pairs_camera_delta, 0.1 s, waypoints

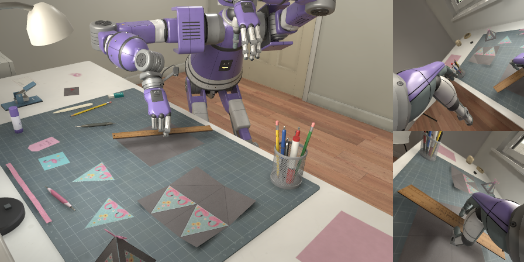R -101 7 1063, -1 88 48, 28 47 -84, 18, tips 17 23 107, 17 67 108, 6 44 63, -10 42 56. L 135 -243 1045, -1 88 48, -22 -47 85, 96, tips 15 12 123, 21 -106 124, 4 -106 125, -13 -107 122. Camera 559, 1 -88 -48

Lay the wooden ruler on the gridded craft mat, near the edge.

R: position x=+0 y=-14 z=+29 rotation rx=+0.2 ry=-15.1 rz=-8.2 grip=-15 thumb thumb_x=+0 thumb_y=+5 thumb_z=-2 index index_x=+1 index_y=-7 index_z=-3 middle middle_x=+0 middle_y=+0 middle_z=+0 ring ring_x=+0 ring_y=+0 ring_z=+0 | L: position x=+0 y=+0 z=+0
